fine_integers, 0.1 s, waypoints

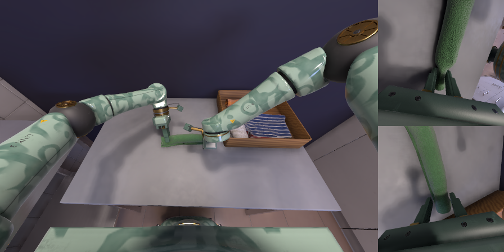R 466 -76 846, 42 2 -91, 91 0 42, 43. L 478 102 822, -51 -15 -84, -85 0 52, 21. Base. Head 0 52. Camera 152 0 1336, 62 0 -79, 0 -100 0
46599,-7560,84617,19865,19890,4662,4257,47810,10159,82202,18936,-18168,-3782,2070,0,0,0,2,9076

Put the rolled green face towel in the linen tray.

47100,-7442,86154,21284,21258,2440,4712,47858,10196,82062,18965,-18211,-3868,1914,0,11,-5,21,9068
